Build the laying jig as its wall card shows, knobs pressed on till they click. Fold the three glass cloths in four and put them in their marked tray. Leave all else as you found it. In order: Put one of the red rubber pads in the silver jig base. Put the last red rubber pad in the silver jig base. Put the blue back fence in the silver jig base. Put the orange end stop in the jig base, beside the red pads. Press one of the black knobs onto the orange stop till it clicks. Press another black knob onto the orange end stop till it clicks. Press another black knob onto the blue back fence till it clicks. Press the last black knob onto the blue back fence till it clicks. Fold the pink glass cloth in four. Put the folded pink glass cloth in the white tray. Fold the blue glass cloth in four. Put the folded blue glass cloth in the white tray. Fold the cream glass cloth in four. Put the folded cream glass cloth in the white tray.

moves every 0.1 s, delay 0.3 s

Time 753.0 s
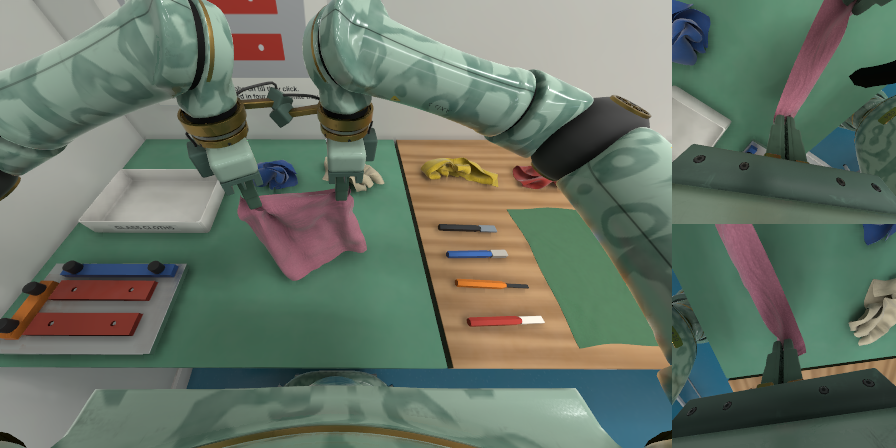C555 R503575321499600500498500600002e572539308 L465573314500600500543500410002e397538298 E500555

R505483500500508500500 L500486509500506500500
R504488499500506500500 L501490506500504500500
R502493499 L501495503e501493500
L500498501500501500500
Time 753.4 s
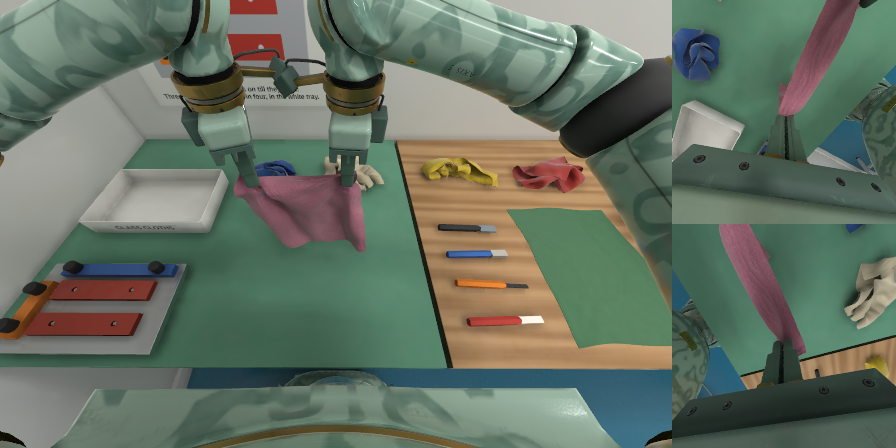C555 R505567321500600500511500599002e574530308 L465565320500600500531500405002e399532298 E500555

hold
hold
hold
hold
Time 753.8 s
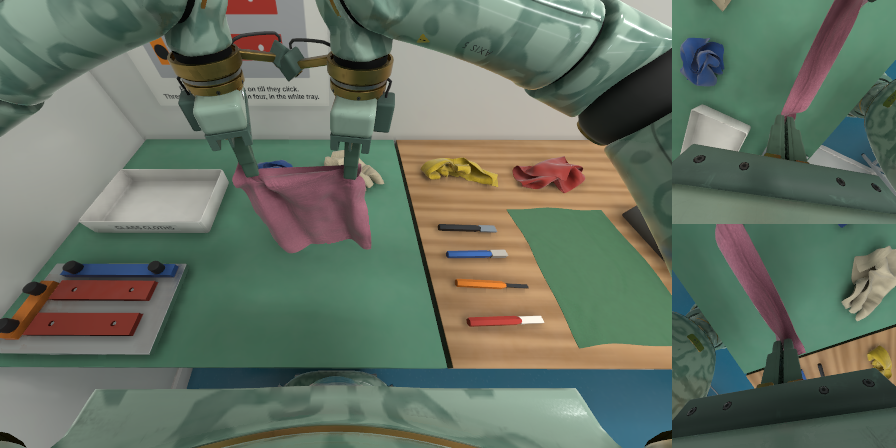C555 R506563321500600500516500599002e575527307 L465563321500600500527500404002e400529299 E500555

hold
hold
hold
hold
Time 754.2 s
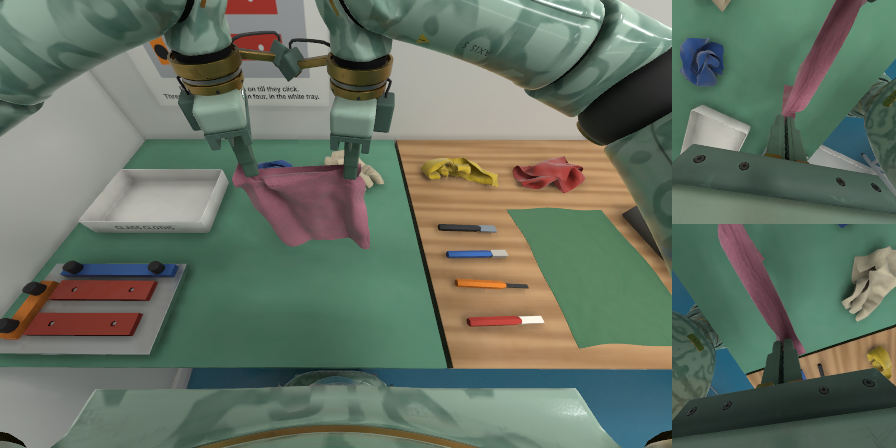C555 R506563321500600500516500599002e575527307 L465563321500600500527500404002e400529299 E500555

hold
hold
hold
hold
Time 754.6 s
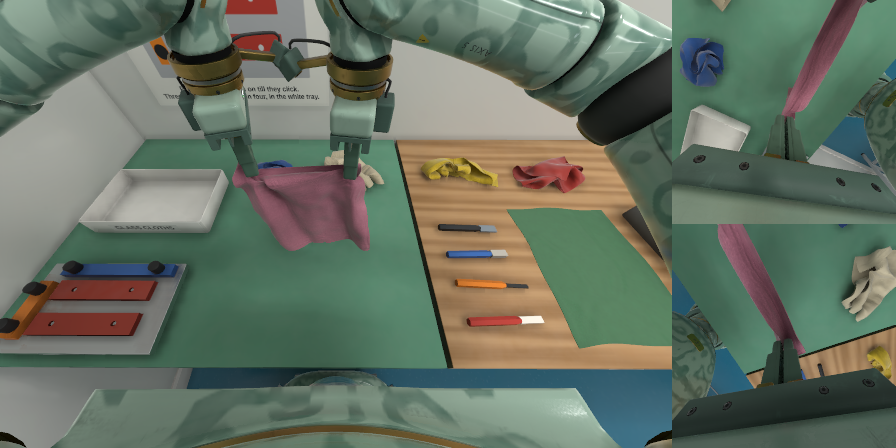C555 R506564321500600500516500599002e575527307 L465563321500600500527500404002e400529299 E500555

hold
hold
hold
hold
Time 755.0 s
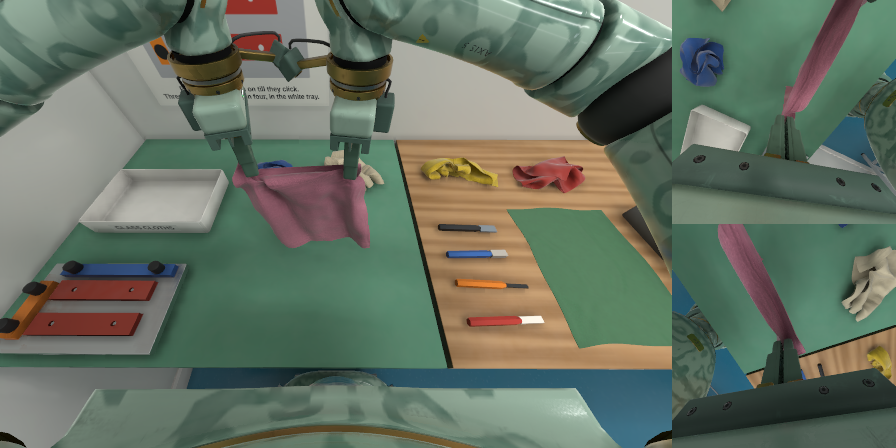C555 R506564321500600500516500599002e575527307 L465563321500600500527500404002e400529299 E500555

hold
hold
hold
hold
